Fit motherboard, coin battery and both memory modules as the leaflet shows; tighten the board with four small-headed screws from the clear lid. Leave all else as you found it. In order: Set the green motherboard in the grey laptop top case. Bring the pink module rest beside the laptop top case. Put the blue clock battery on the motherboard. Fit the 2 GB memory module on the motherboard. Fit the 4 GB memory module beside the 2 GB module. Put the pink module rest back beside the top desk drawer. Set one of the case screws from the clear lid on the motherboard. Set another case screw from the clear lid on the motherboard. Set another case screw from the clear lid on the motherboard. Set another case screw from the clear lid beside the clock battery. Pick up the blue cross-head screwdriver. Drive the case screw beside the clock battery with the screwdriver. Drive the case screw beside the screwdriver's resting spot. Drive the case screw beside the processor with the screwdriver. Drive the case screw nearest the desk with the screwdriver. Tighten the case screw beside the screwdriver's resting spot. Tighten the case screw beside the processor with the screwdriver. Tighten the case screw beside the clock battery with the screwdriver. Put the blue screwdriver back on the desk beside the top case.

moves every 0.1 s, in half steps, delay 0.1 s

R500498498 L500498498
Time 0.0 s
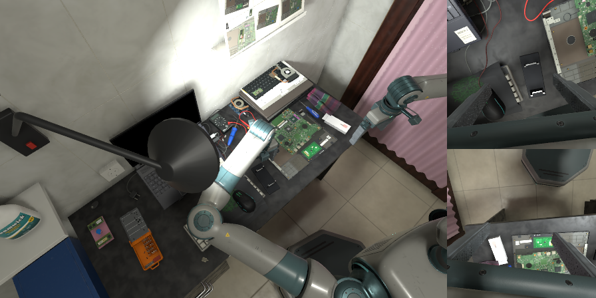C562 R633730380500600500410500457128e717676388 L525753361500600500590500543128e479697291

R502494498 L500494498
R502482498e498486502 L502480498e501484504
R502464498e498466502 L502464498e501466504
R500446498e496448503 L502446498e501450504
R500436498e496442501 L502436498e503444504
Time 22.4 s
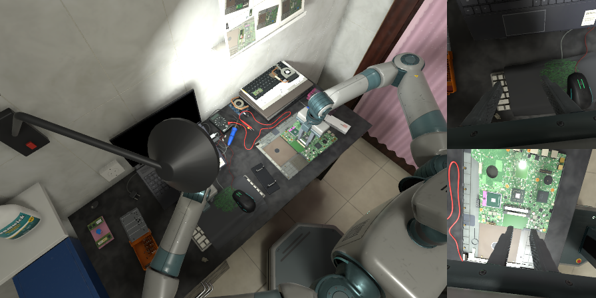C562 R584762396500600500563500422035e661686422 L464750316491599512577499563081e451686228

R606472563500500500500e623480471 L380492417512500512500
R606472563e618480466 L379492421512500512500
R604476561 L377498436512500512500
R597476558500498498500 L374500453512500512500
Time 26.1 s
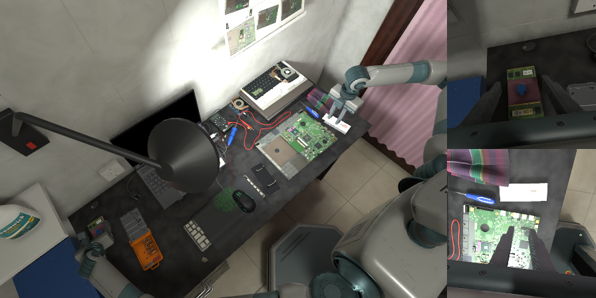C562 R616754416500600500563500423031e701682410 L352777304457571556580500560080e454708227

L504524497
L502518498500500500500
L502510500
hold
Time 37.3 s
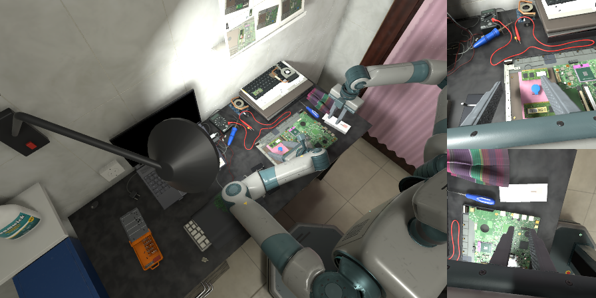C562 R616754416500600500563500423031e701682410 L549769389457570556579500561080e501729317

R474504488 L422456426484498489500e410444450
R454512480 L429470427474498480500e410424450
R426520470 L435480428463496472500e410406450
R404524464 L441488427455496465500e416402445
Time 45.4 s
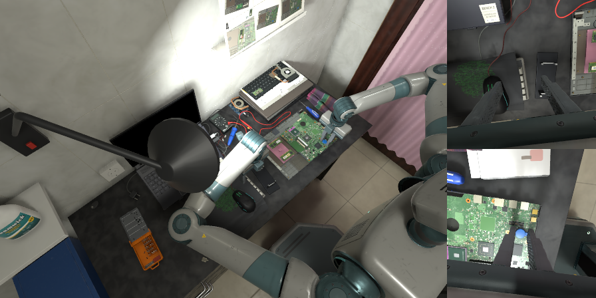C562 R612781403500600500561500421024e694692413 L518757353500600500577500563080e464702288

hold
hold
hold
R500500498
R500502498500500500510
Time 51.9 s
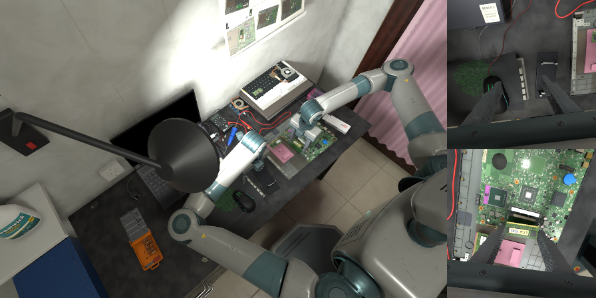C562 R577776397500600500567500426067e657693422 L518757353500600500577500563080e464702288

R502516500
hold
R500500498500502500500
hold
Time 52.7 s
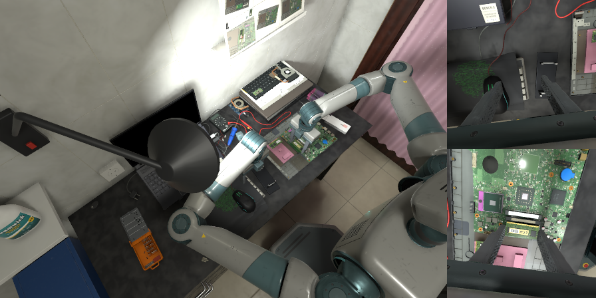C562 R578779397500600500562500421067e657695422 L518757353500600500577500563080e464702288

R502508498
R502508498
R500506498500500500510
R500504498500500500505
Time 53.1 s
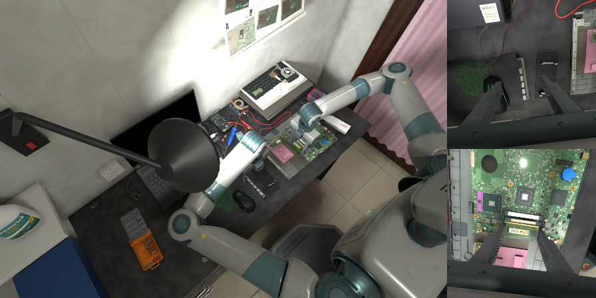C562 R578780397500600500562500421069e657696422 L518757353500600500577500563080e464702288

hold
hold
hold
hold
R502502498
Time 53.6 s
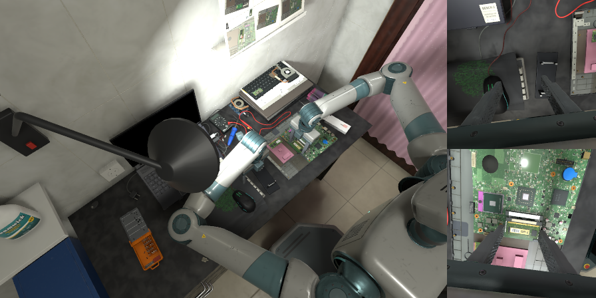C562 R578780397500600501562501421071e657696422 L518757353500600500577500563080e464702288

R502498498
R504492499
R504488501498500500484
R504484501
R504486499500500500462
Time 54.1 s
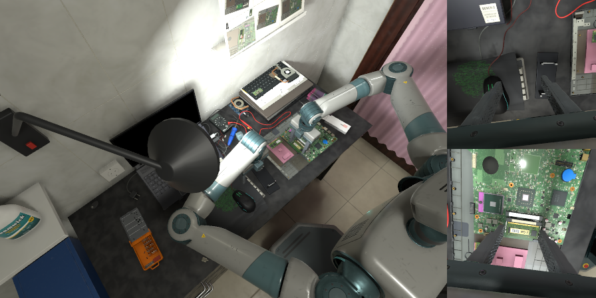C562 R578779398500600500562500421058e658695422 L518757353500600500577500563080e464702288

R502488500
R500492498500500500487
R500498498
R500504498
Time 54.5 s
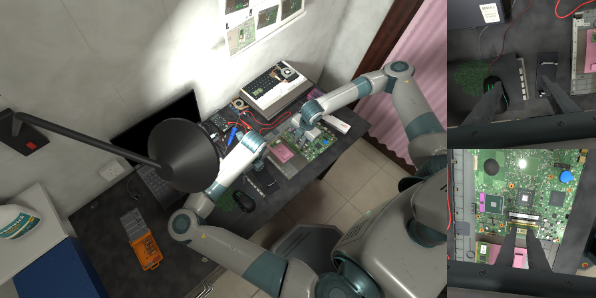C562 R578778398500600500562500421021e659694422 L518757353500600500577500563080e464702288

R502510498
R500512498
R500516498
R500516498
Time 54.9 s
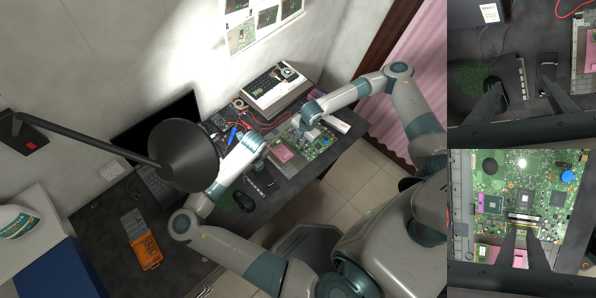C562 R578780398500600500562500421021e659695422 L518757353500600500577500563080e464702288

R502516498
R502518498
R502520498 L500500500
R502522498e492506499
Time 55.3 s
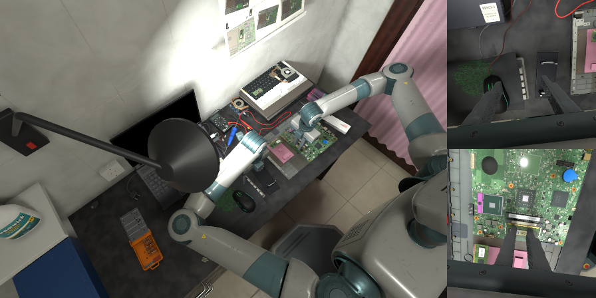C562 R578781398499600500562500421021e658696422 L518757353500600500577500563080e464702288

hold
hold
hold
R502510498
R500500498500496500504
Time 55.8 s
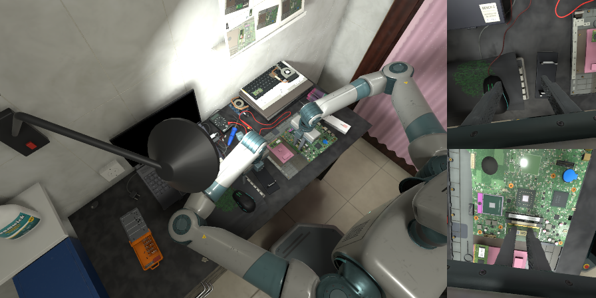C562 R578781398500600500562500421021e658696422 L518757353500600500577500563080e464702288

R494484499500486500500
R484470501500470500510
R470466503500450500500
R458474505500432500511
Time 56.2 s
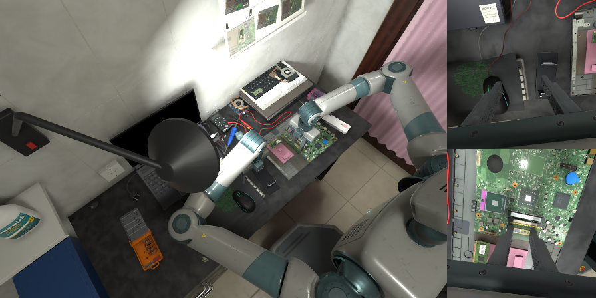C562 R577779398500600500568500427034e657694422 L518757353500600500577500563080e464702288

R452484506500420500500
R449488509500416502510
R449492509500414502500e451486500
R449492509500414502510
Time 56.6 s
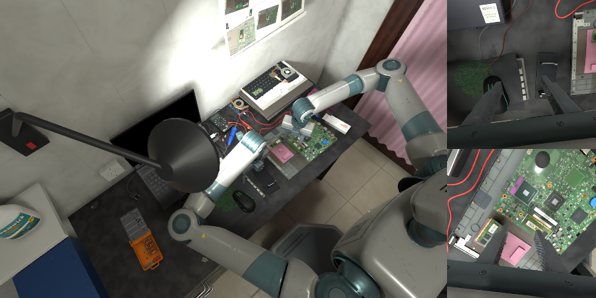C562 R569776400500600500593500464055e649692422 L518757353500600500577500563080e464702288

R449492509500412500500
R449490509500414500513
R449492509500416502500
R453492508500422502500
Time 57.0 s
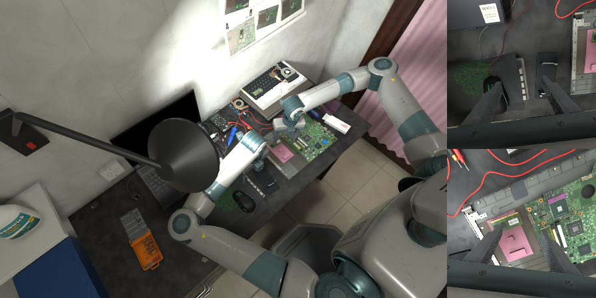C562 R560774402501600499598499518078e640690422 L518757353500600500577500563080e464702288

R465494506500438502500
R476494504500456502500
R488496500500476502500
hold
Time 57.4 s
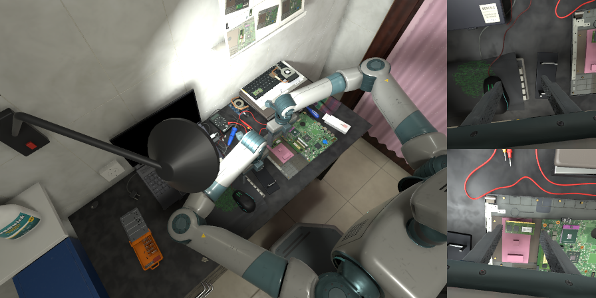C562 R553774403500600499583500556078e634689421 L518757353500600500577500563080e464702288

hold
hold
R502508498502502500500e494500499
R502518498502504500500
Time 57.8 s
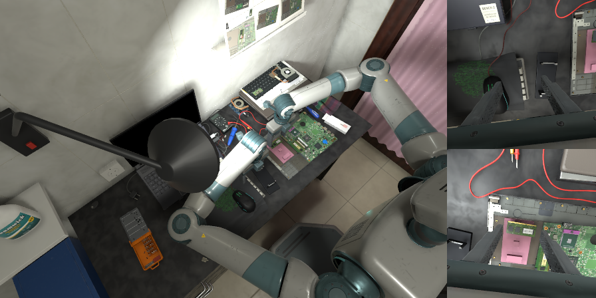C562 R552773403500600499580501559078e634689421 L518757353500600500577500563080e464702288

R501528496
R501530496500504500500
R502524498
R500514498
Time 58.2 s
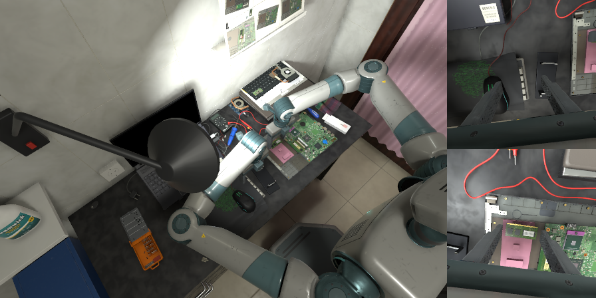C562 R552779403500600500582500558078e633691421 L518757353500600500577500563080e464702288

hold
hold
hold
R502498500500500500460
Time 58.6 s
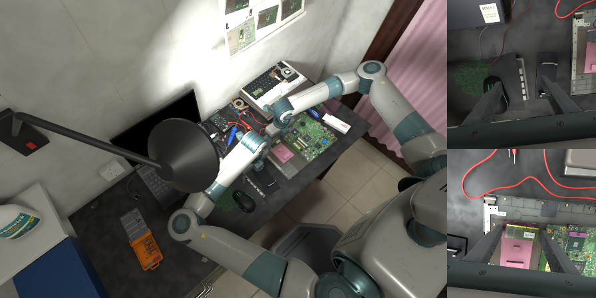C562 R552780403500600500582500557078e633692421 L518757353500600500577500563080e464702288

R502498500500500500460
R502498500500500500490
R500498498500500500490
R500498498500500500490
hold
R502498498
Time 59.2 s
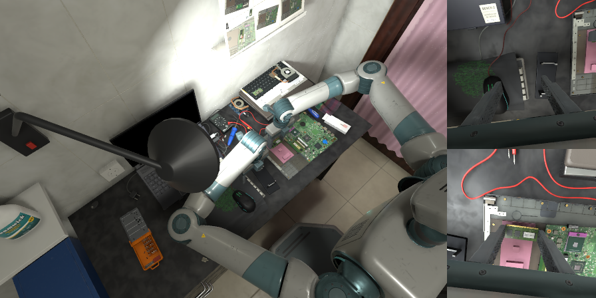C562 R552780403500600500582500557067e633692421 L518757353500600500577500563080e464702288

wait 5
R500488498
R502478498502504500500
R510466498502514500500
R520462497500530500500
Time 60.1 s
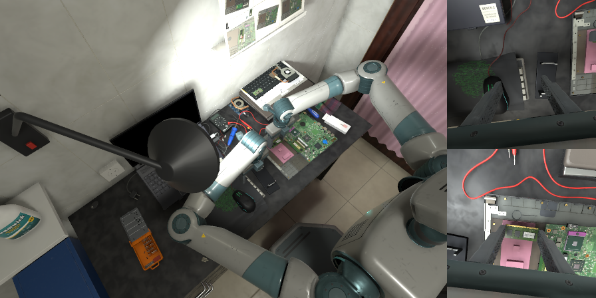C562 R552778403500600500582500557067e633692421 L518757353500600500577500563080e464702288

R536468496500552500500
R550480495500572500500e546492506
R560492494500586498500e550494506
R564496493500592498500
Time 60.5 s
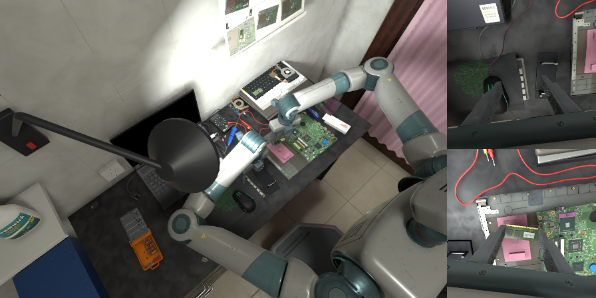C562 R557773402500600501595500532067e639689422 L518757353500600500577500563080e464702288

R563498491500594498500
R563498491500596500500
R563500491500596500500
R564500493500594498500
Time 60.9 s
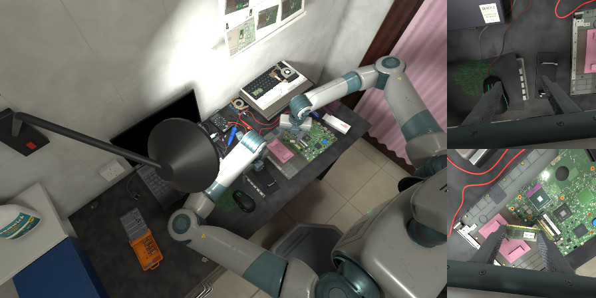C562 R568773401500600500597500474067e649689423 L518757353500600500577500563080e464702288

R556506493500582498500
R546514494500568498500e538508498
R530524495500544500500
R516526497500524500500
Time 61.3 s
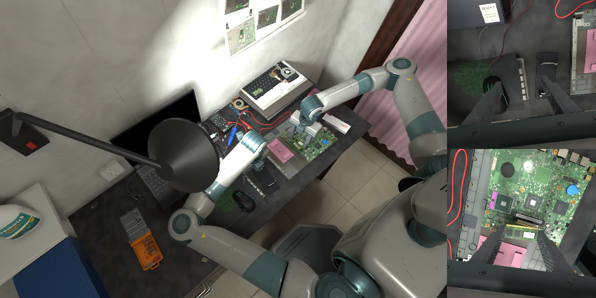C562 R579774401500600500570500429067e659691422 L518757353500600500577500563080e464702288

R508518497
hold
hold
hold
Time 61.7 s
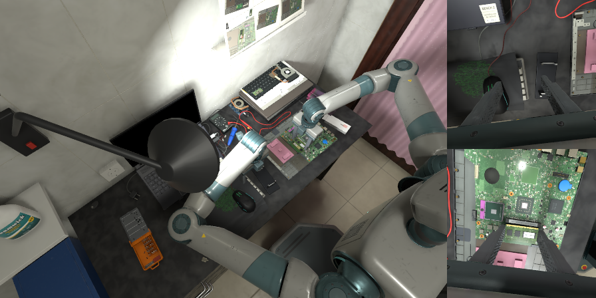C562 R581778400500600500562500422067e661693422 L518757353500600500577500563080e464702288

R500500498
R500504498
R500508498500502500500
R499510496
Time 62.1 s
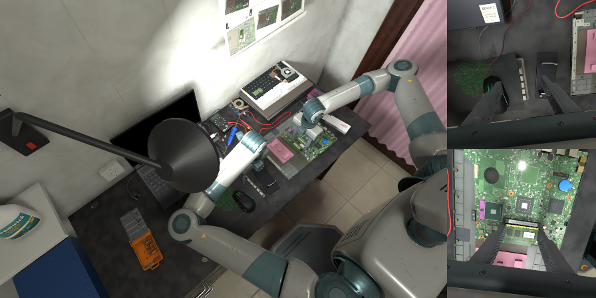C562 R581778400500600500562500422067e661693422 L518757353500600500577500563080e464702288

R499508496
R500504498500500500510
R500500498500500500505
hold
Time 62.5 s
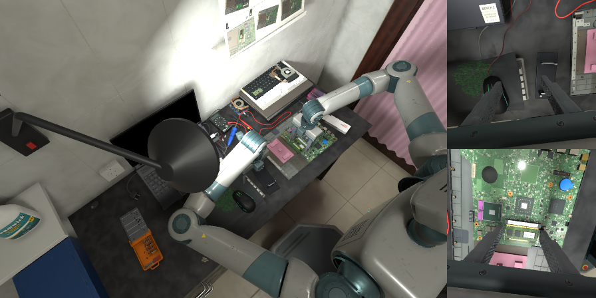C562 R581780400500600500562500421077e661694422 L518757353500600500577500563080e464702288

hold
R502498498
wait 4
R500496498
R500492498
R498488498
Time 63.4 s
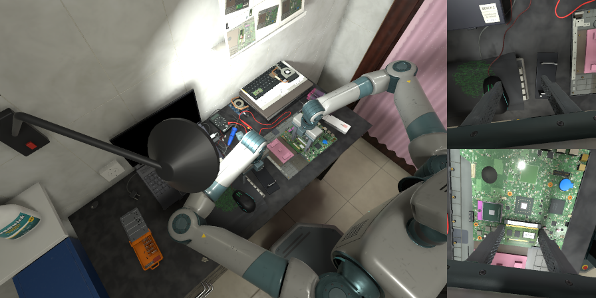C562 R581780400500600500561500421072e661694422 L518757353500600500577500563080e464702288

R498484498500500500485
R499484496
R499486496500500500474
R500490498
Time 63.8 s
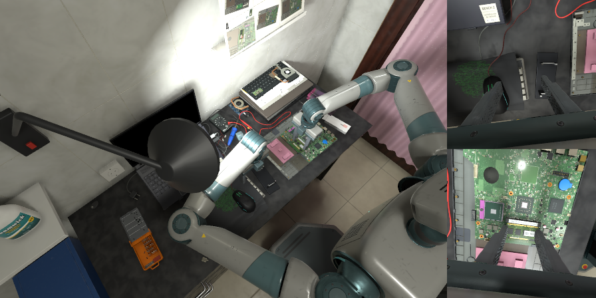C562 R581778400500600500562500421057e661693422 L518757353500600500577500563080e464702288

R500494498500500500486
hold
R502502498
R502508498
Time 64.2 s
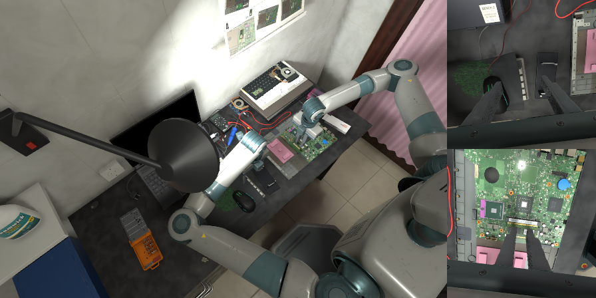C562 R580777400500600500562500421020e661693422 L518757353500600500577500563080e464702288

R502514498
R500516498
R500516498
R500516498
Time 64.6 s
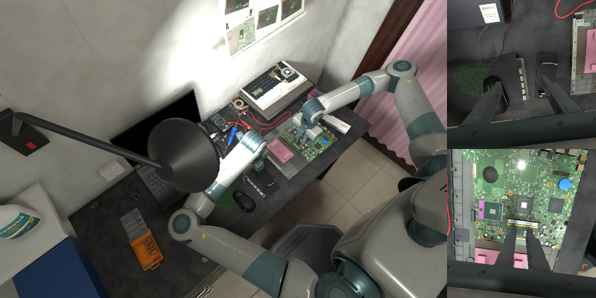C562 R581779400500600500561499421020e661694422 L518757353500600500577500563080e464702288

R500518498
R500522498
R500522498
hold
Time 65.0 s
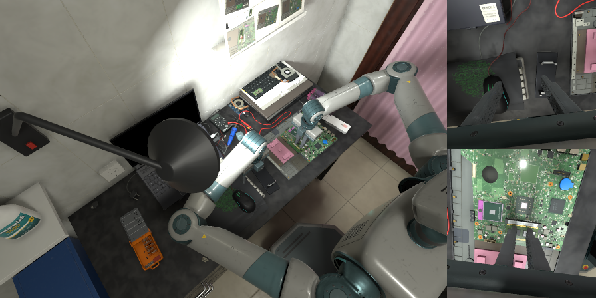C562 R581780400500600500561500421020e661695422 L518757353500600500577500563080e464702288

hold
R500514498
R502506500
R507492503 L502500502
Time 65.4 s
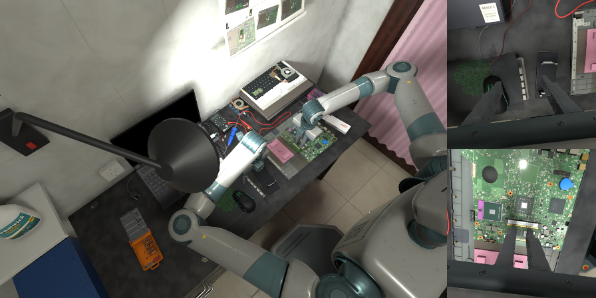C562 R581780400501600500561500421020e660695422 L518757353500600500577500563080e464702288

R516480511500500502516 L509500507
R535476528 L526506522
R552478542500500500506e560478494 L544514541
R554488541500500500500 L563524562
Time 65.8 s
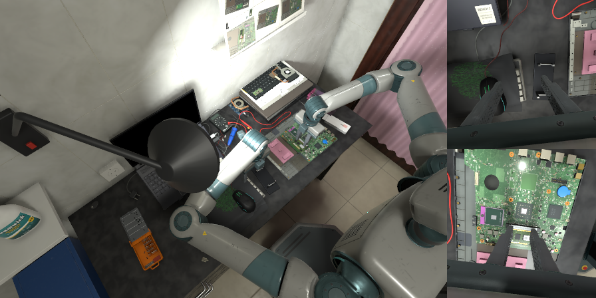C562 R584777403500600500562500421040e664693421 L520758356500600500577500563080e466702290

R543496535 L576532576
R524500520 L581534581
L576532578
L561524563
